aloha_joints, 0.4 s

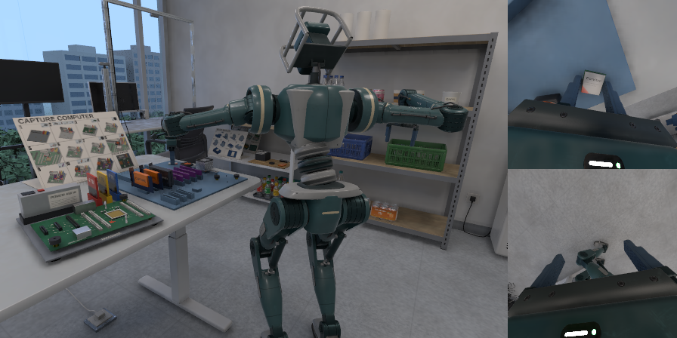R joints 94 134 -78 131 -82 102 -118, 140 -498 167, 1 1 -100, -91 -42 -1, 110. L joints 46 71 -45 72 77 -88 88, 438 561 22, 0 0 -100, 100 4 0, 41. Torso joints 292. Base. Camera -1053 461 413, 94 -20 -28, -20 -98 3
[0.795, 1.240, -0.793, 1.249, 1.340, -1.531, 1.531, 0.37, 1.633, 2.347, -1.368, 2.283, -1.432, 1.774, -2.057, 1.00, 0.292, 0.000, 0.000, 0.000]

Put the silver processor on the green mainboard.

[0.802, 1.244, -0.790, 1.254, 1.341, -1.541, 1.532, 0.01, 1.633, 2.348, -1.368, 2.283, -1.432, 1.774, -2.057, 1.00, 0.292, 0.000, 0.000, 0.000]
